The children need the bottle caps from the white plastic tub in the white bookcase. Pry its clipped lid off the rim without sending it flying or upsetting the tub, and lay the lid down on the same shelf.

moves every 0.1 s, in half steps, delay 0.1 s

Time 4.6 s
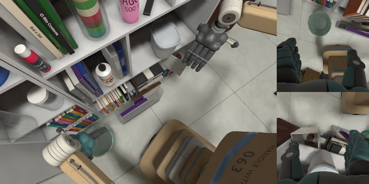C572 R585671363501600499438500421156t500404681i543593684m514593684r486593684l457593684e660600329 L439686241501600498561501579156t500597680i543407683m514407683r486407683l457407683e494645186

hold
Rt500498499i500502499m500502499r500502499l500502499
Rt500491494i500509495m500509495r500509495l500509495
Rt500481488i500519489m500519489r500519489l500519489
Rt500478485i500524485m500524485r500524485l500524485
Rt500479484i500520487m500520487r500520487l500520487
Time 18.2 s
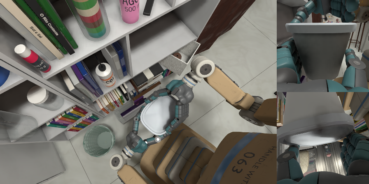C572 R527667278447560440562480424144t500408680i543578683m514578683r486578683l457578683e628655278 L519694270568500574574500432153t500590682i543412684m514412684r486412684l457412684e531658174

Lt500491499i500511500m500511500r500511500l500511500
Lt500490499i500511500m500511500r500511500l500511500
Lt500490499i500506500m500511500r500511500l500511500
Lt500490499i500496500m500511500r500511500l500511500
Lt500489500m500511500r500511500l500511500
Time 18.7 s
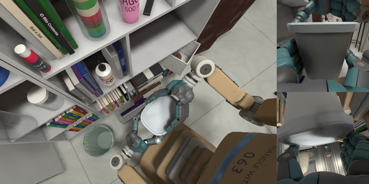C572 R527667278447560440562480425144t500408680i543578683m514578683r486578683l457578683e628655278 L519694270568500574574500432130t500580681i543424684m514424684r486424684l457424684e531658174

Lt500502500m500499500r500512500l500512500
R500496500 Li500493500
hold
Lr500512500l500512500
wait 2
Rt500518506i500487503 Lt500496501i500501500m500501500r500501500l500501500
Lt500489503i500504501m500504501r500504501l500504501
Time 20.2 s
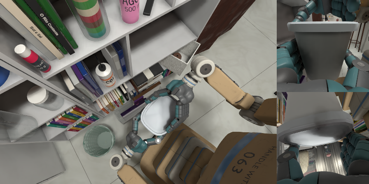C572 R527667278447560440563480425144t500408681i543578684m514577684r486577684l457577684e628655278 L519694270568500574574499432125t500576681i543426683m514426683r486426684l457426684e531658174

R497494500500500497500
R497492500497502495500
R499490502494502492500
R497488503494500492500
R497490500492500494500
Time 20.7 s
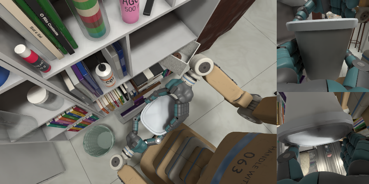C572 R527665279450560438561474425144t500407680i543577684m514577684r486577684l457577684e627655280 L519694270568500574574499432125t500576681i543426683m514426683r486426683l457426683e531658174

R498492499494500495500
R500494500497500495500
hold
hold
hold
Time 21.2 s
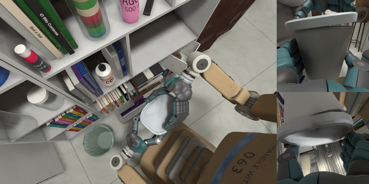C572 R526664279452560436560469426144t500407680i543577684m514577684r486577684l457577684e624654284 L519694270568500573573500432125t500576681i543426683m514426683r486426683l457426683e531658174

hold
hold
R501496496
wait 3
R501484496505500507500
R503470500509502510500
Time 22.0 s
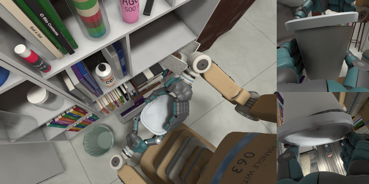C572 R526663279451560437560471426144t500407680i543577684m514577684r486577684l457577684e625654283 L519694270568500573573500432125t500576681i543426683m514426683r486426683l457426683e531658174

R502462523512512510500
R499462551511522509500
R498472571506530505500
R495484581502536501500
R495490584498536499500
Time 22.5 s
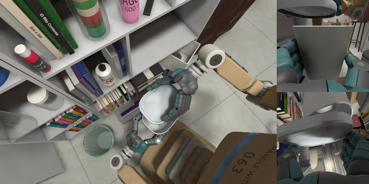C572 R526656291438561451547480414144t500407680i543577684m514577684r486577684l457577684e636648294 L519694270568500573573500432125t500576681i543426683m514426683r486426683l457426683e531658174

R497494586498536499500
R497498588501538498500
R498500590501538498500
R501504589501538498500
R501510589503538500500
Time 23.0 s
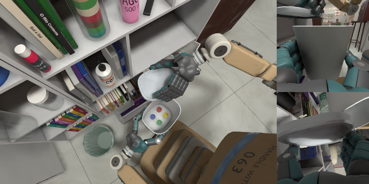C572 R524656316426563474515478404144t500407680i543577684m514577684r486577684l457577684e648636307 L519694270568500573573500432125t500576681i543426683m514426683r486426683l457426683e531658174

R501516589503538500500
R503522591503538500500
R501526589503538500500
R502532588503538500500
R499536585503538500500
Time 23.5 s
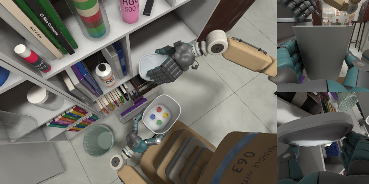C572 R524663344423563504479480404144t500407680i543577684m514577684r486577684l457577684e651633310 L519694270568500574574500432125t500576681i543426683m514426683r486426683l457426683e531658174

R498540584503538500500
R490544580503538500500
R484548578503538500500
R477548575503538500500
R472548571503540500500
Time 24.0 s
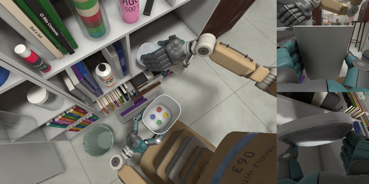C572 R521675366429563530448481417144t500407680i543577684m514577684r486577684l457577684e639642304 L519694270568500574574500432125t500576681i543426683m514426683r486426683l457426683e531658174

R466550566503540500500
R460552563501538498500
R456552559501538498500
R453552557501538498500
R449552552501538498500
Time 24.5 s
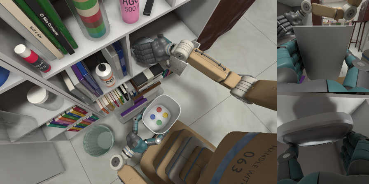C572 R510690384444563553423482439144t500407680i543577684m514577684r486577684l457577684e614650300 L519694270568500574574500432125t500576681i543426683m514426683r486426683l457426683e531658174

R448548547503534497500
R456546534503528497500
R469542518501520498500
R485532506 Lt500487502i500510502
R496520499
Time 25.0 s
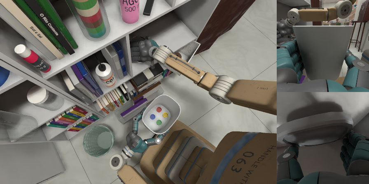C572 R500702394457563565411483457144t500407680i543577684m514577684r486577684l457577684e593648300 L519694270568500574574500432125t500576681i543426684m514426684r486426684l457426684e532658174

R501510496
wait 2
Rt500518505i500487502
hold
R500500497
R500504497
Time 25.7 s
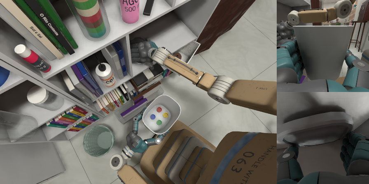C572 R500704393457563564411484457144t500407680i543577684m514577684r486577684l457577684e593648300 L519694270568500574574500432125t500577681i543426684m514426684r486426684l457426684e532658174

R501506498
R501508498
R501508498
R500506497
R500506497
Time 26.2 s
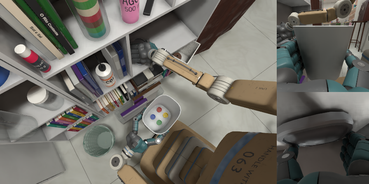C572 R500707393457563565411484457144t500407680i543577684m514577684r486577684l457577684e592648300 L519694270568500573573500432125t500577681i543426684m514426684r486426684l457426684e532658174

R501494498
R503494497
hold
hold
hold
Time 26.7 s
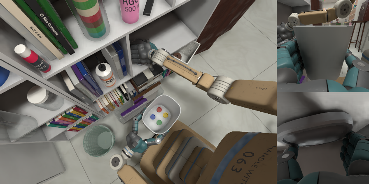C572 R500707393457563564411483457145t500406679i543577684m514577684r486577684l457577684e592648300 L519694270568500573573500432125t500577681i543426684m514426684r486426684l457426684e532658174

hold
Rt500518506
Rt500508503i500494501m500496501r500496501l500496501
Rt500499500i500501500m500501500r500501500l500501500
hold
Rt500499500i500502500m500502500r500502500l500502500
Rt500499501i500502500m500502500r500502500l500502500
Ri500504500m500503500r500503500l500503500
Rt500493498i500514500m500514500r500514500l500514500
Ri500515499m500515499r500515499l500515499
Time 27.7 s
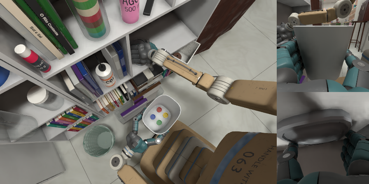C572 R500707393457563564411484457153t500403679i543581684m514581684r486581684l457581684e592648300 L519694270568500573573500432125t500577681i543426684m514426684r486426684l457426684e532658174

Rt500497499
Rt500502501
Rt500504502
hold
hold
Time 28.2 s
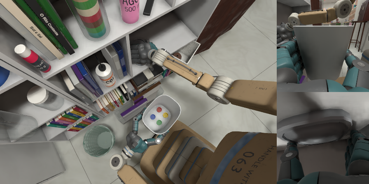C572 R500707393457563564411484457156t500401679i543595683m514595683r486595683l457595683e592648300 L519694270568500573573500432125t500577681i543426684m514426684r486426684l457426684e532658174

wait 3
R501494498
hold
hold
R501492498
R506474489t500499499i500501499m500501499r500501499l500501499
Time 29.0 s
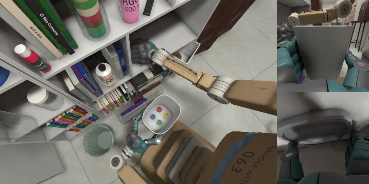C572 R500707393457563564411484457156t500402679i543595683m514595683r486595683l457595683e592648300 L519694270568500573573500432125t500577681i543426684m514426684r486426684l457426684e532658174

R514454480498498499500
R528440469495490496500
R542434459494478492500
R550438453491470490500
R547444450489466488500
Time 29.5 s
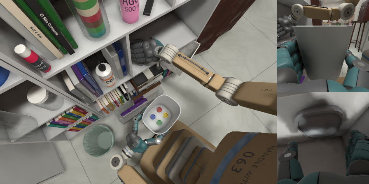C572 R508694386453568557416485448156t500401679i543596682m514596682r486596682l457596682e603650299 L519694270568500573573500432125t500577681i543426684m514426684r486426684l457426684e532658174

R545448446489464488500
R543448442488464490500
R540448440486464491500 Lt500488502m500509502
R536448439485466490500
R527448436485466490500
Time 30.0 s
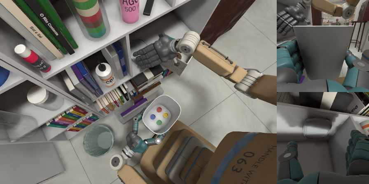C572 R520680369445578530437485423156t500401678i543596682m514596682r486596682l457596682e626644308 L519694270568500573573500432125t500577681i543427684m514427684r486427684l457427684e531658174

R515446435486464491500
R505450434488464493500
R495454434490462497500
R490458434493462502500
R486462436495462503500
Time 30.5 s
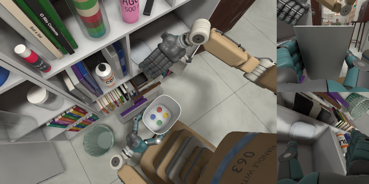C572 R521668350443582503466480408156t500401678i543596682m514596682r486596682l457596682e631637316 L519694270568500573573500432125t500578681i543427684m514427684r486427684l457427684e531658174

R487466437495462506500
R488468436496462507500
R491470433497464510500
R494474430497464510500
R500480425497462510500
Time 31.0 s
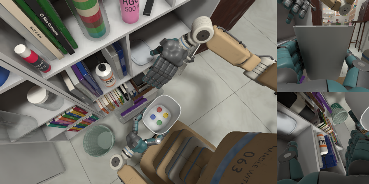C572 R518660332440578481501476403156t500401678i543596682m514596682r486596682l457596682e630637317 L519694270568500573573500432125t500578681i543427684m514427684r486427684l457427684e531658174

R505482419497462510500
R515486413495464512500
R519486409497466513500
R525490404496466515500
R531496401496466515500
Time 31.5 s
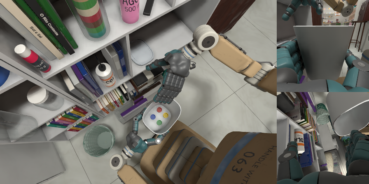C572 R522657311441571461532476408156t500401678i543596682m514596682r486596682l457596682e632640312 L519694270568500573573500432125t500578681i543427684m514427684r486427684l457427684e531658174

R535504402494466516500
R535512402496468515500
R526524410497472513500
R510534422497480510500
R494540445499488504500
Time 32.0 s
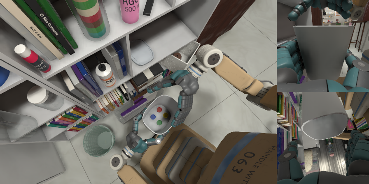C572 R530662284445560442561481423156t500401678i543596682m514596682r486596682l457596682e634651288 L519694270568500573573500432125t500578681i543427684m514427684r486427684l457427684e531658174

R485536464
R487524481
R492514491
R497504495
hold
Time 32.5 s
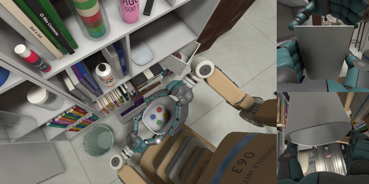C572 R527668278447560440563481424156t500401678i543596682m514596682r486596682l457596682e628655277 L519694270568500573573500432125t500578681i543427684m514427684r486427684l457427684e531658174

hold
hold
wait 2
R500500500
hold
hold
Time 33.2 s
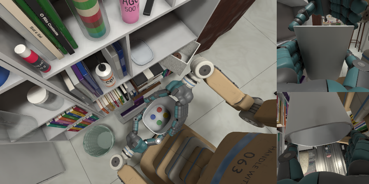C572 R527669278447560441563481424156t500401678i543596682m514596682r486596682l457596682e628655277 L519694270568500573573500432125t500578681i543427684m514427684r486427684l457427684e531658174

hold
Rt500503502i500496502m500496502r500496502l500496502
Rt500508502i500491502m500491502r500491502l500491502
Rt500510502i500490502m500490502r500490502l500490502
Rt500511501i500488501m500488501r500488501l500488501
Rt500512500i500489500m500489500r500489500l500489500
Rt500511499i500489499m500489499r500489499l500489499
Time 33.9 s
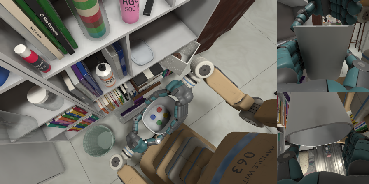C572 R527669278447560441562481424146t500411681i543583684m514583684r486583684l457583684e628655277 L519694270568500573573500432125t500578681i543427684m514427684r486427684l457427684e531658174

Rt500510499i500490499m500490499r500490499l500490499
Rt500497500i500503500m500489500r500489500l500489500
Rt500503502i500500501m500499501r500499501l500499501
Rt500510503i500499501m500498501r500498501l500498501
Rt500517504i500498501m500496501r500496501l500496501
Rt500517503i500495501
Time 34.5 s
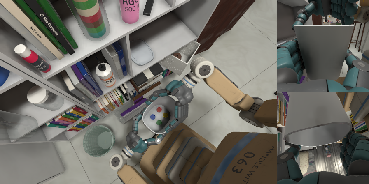C572 R527669278447560441562480424135t500415680i543576684m514576684r486576684l457576684e628655277 L519694270568500574574500432124t500578681i543427684m514427684r486428684l457428684e531658174

hold
Ri500494501 Lt500486501i500509501m500509501r500507500l500507500
Rt500513502
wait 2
Lt500493501i500504500m500504500r500503500l500503500
Lt500500501i500499500m500499500r500499500l500499500
Lt500501500i500499500m500499500r500499500l500499500
Lt500501500i500498500m500498500r500498500l500498500
Lt500501500i500498500m500498500r500498500l500498500
Lt500502500i500497500m500497500r500497500l500497500
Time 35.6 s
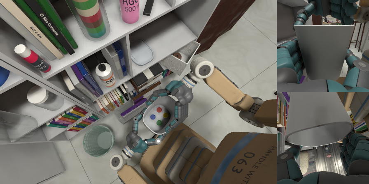C572 R527669278447560441562480424133t500418680i543577683m514577683r486577683l457577683e628655277 L519694270568500574574500432128t500580680i543426684m514426684r486426684l457426684e531658174

Lt500509500i500490500m500491500r500491500l500491500
Lt500512501i500490501m500487500r500487500l500487500
Li500490500m500489500r500489500l500489500
Li500493500
Lt500502500
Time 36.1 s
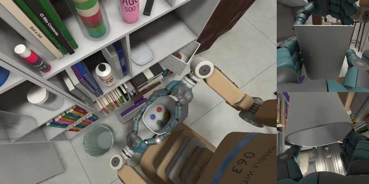C572 R527669278447560441563481424133t500418680i543577683m514577683r486577683l457577683e628655277 L519694270568500573573500432152t500591681i543413684m514413684r486413684l457413684e531658174

Lm500499500r500499500l500499500
R508496506 L497498495
R523496522 L489498485
R531496544500508500500 L479496475
R527494564500520500500 L470496467
R516492571501530498500 L465498461
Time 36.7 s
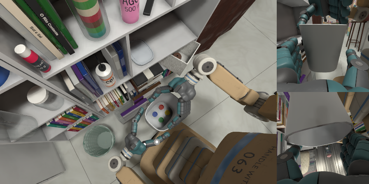C572 R531668284446561442561481423133t500418680i543577683m514577683r486577683l457577683e635652284 L517694267568500573573500432155t500592681i543411684m514411684r486411684l457411684e529658172

R505492566503536497500 L464498459
R496492561503538497500 L468498463
R493490562503538500500 L476498472
R494490563503538500500 L486496483
R498492566503538500500 L495496493
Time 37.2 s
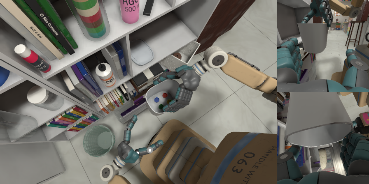C572 R531667303432563462533480408133t500418680i543577683m514577683r486577683l457577683e650641295 L508694258568500573573500432155t500592681i543411684m514411684r486411684l457411684e523657166

R498492566503538500500
R499492567503538500500
R499490567503538500500
R501490568503538500500
R502490569502538501500
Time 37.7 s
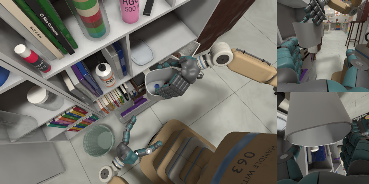C572 R531666325424564492495482402133t500417680i543577683m514577683r486577683l457577683e657634301 L507694257568500573573500432155t500592681i543411684m514411684r486411684l457411684e522657166

R504490573502538501500
R505490575502538501500
R505490575503538500500
R508492575504538501500
R508492575503540503500
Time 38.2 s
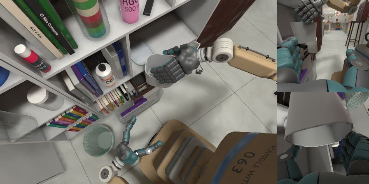C572 R532664344425564516465482408133t500417680i543577683m514577683r486577683l457577683e658631304 L507694257568500573573500432155t500592681i543411684m514411684r486411684l457411684e522657166

R510492576503540503500
R511492577503538503500
R511494577502538501500
R514496577502540501500
R514496577503540503500
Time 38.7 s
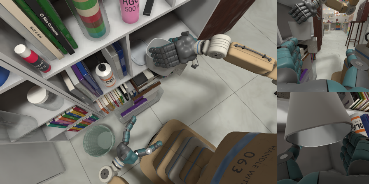C572 R535663368435562544433482428133t500417680i543577683m514577683r486577683l457577683e652633308 L507694257568500573573500432155t500592681i543411684m514411684r486411684l457411684e522657165

R515496575503538503500
R515498575502538501500
R515502575502540501500
R517506574502540501500
R517510574502540501500
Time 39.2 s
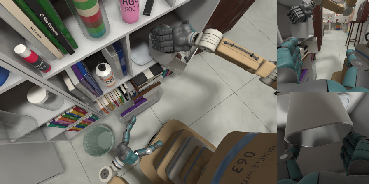C572 R539664389454561564413481456133t500417680i543577683m514577683r486577683l457577683e641637311 L507694257568500573573500432155t500592681i543411684m514411684r486411684l457411684e522657165

R516514568502536501500
R515524557503532500500
R512530539503522500500
R504532517500512500500
R502526501
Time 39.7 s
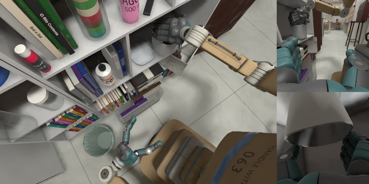C572 R543670405471560575404480479133t500417680i543577683m514577683r486577683l457577683e631640311 L507694257568500573573500432155t500592681i543411684m514411684r486411684l457411684e522657165

R501516496
R503506497
R500500497
hold
hold
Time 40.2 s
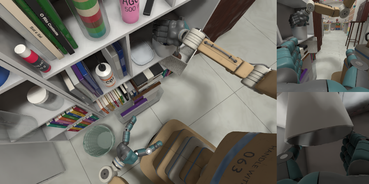C572 R543675405473560575404480481133t500417680i543577683m514577683r486577683l457577683e629642310 L507694257568500573573500432155t500592681i543411684m514411684r486411684l457411684e522657165

hold
Rt500507502i500497501m500497501r500497501l500497501
Rt500501500i500501500m500501500r500501500l500501500
Rt500499500
Rt500499500i500501500m500501500r500501500l500501500
Rt500498500i500502500m500502500r500502500l500502500
Ri500502500m500502500r500502500l500502500
Rt500494501i500509500m500508500r500508500l500508500
Rt500488500i500510501m500511500r500511500l500511500
Rt500491501
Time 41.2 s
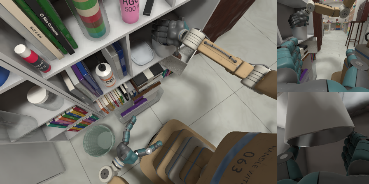C572 R543675405473561575404480481148t500411680i543585683m514585683r486585683l457585683e629642310 L507694257568500573573500432155t500592681i543411684m514411684r486411684l457411684e522657165

Ri500506500m500506500r500506500l500506500
Rt500500501
hold
R502488491
R508476478t500501500
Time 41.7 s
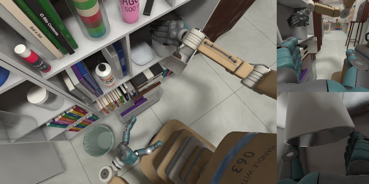C572 R543674405473560575404480481156t500404680i543593683m514593683r486593683l457593683e629642309 L507694257568500573573500432155t500592681i543411684m514411684r486411684l457411684e522657165

R516462459
R523454441
R532458430
R540468424
R545480421
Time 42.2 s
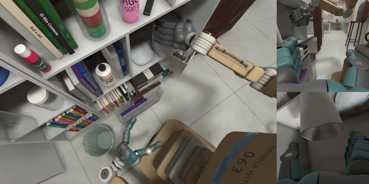C572 R550665389473560575404480481156t500405681i543593683m514593683r486593683l457593683e641642304 L507694257568500573573500432155t500592681i543411684m514411684r486411684l457411684e522657165

R547488419
R545490421
R545492421
R542492428
R533494444
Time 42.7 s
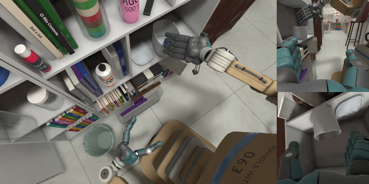C572 R562663368473560575404480481156t500405680i543593683m514593683r486593683l457593683e654642288 L507694257568500573573500432155t500592681i543411684m514411684r486411684l457411684e522657166

R521496465
hold
R501496496
hold
hold
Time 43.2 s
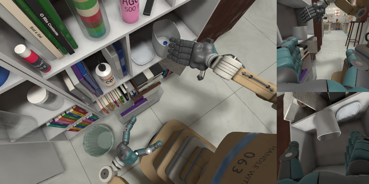C572 R565662364473560575404480481156t500405680i543593683m514593683r486593683l457593683e656643283 L507694257568500573573500432155t500592681i543411684m514411684r486411684l457411684e522657166

hold
hold
hold
hold
hold
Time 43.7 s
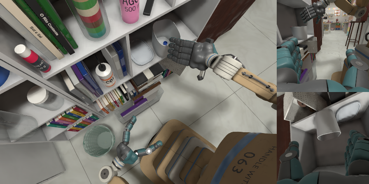C572 R565662364473560575404480481156t500405680i543593683m514593683r486593683l457593683e656643283 L507694257568500573573500432155t500592681i543411684m514411684r486411684l457411684e522657166

hold
hold
hold
hold
hold
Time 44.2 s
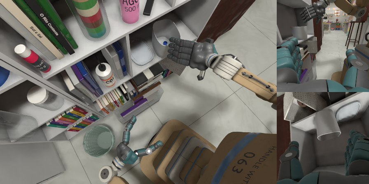C572 R565662364473560575404480481156t500405680i543593683m514593683r486593683l457593683e656643283 L507694257568500573573500432155t500592681i543411684m514411684r486411684l457411684e522657166

done
